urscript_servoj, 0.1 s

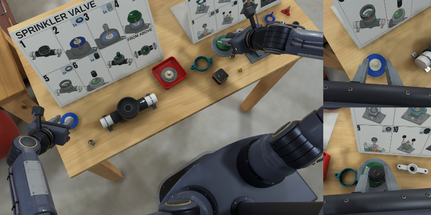R joints 83 25 88 124 -80 34 -135, 470 -279 97, 64 6 -76, 10 -100 0, 27. L joints 62 31 46 94 -4 42 110, 526 345 60, 45 -44 -77, -69 -72 1, 34. Torso joints 458. Base. Camera 135 213 936, 28 -18 -94, -54 -84 0
servoj([1.4484, 0.4391, 1.5360, 2.1674, -1.3940, 0.5875, -2.3539]) # right
rq_move(192) # right
servoj([1.0748, 0.5406, 0.8087, 1.6333, -0.0775, 0.7310, 1.9188]) # left
rq_move(175) # left
set_torso([0.458])
set_base([0.000, 0.000, 0.0000])

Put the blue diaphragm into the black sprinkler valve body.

servoj([1.4507, 0.4386, 1.5384, 2.1677, -1.3932, 0.5870, -2.3544]) # right
rq_move(255) # right
servoj([1.0429, 0.5792, 0.7780, 1.6364, -0.1011, 0.6837, 1.9205]) # left
set_base([0.000, 0.000, 0.0001])
